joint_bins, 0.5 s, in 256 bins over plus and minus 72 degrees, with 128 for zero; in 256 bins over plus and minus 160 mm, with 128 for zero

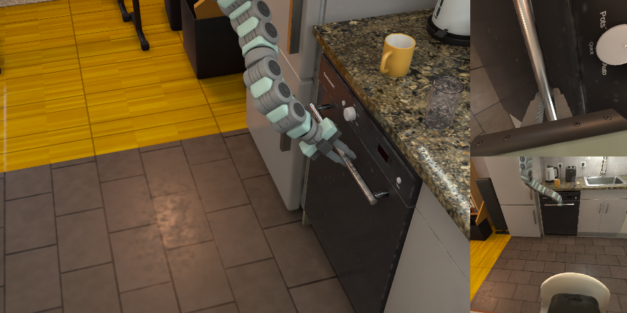R joints -24 -5 -23 21 2 -26 -23, 110 474 677, -38 63 -67, -44 52 73, 22. Torso joints 336. Base. Camera 1392 693 1811, -68 -30 -67, -41 91 0

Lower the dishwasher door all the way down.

147 128 138 128 149 122 116 1 128 128 128 128
